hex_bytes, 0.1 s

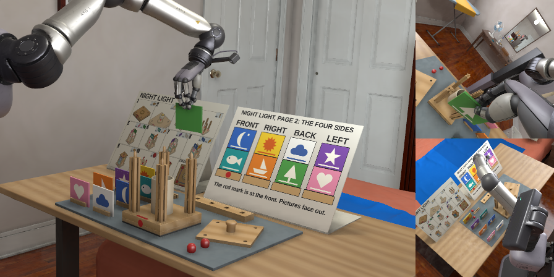R -42 219 1531, 1 100 0, -67 0 -74, 0, tips 12 31 104, 19 43 106, 5 44 105, -8 35 48. Base. Camera 526, 1 20 98, 100 -4 0

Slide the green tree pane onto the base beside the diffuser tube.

80D8677FB7DB81881FFFF800800800800800800800800800800800800800800800
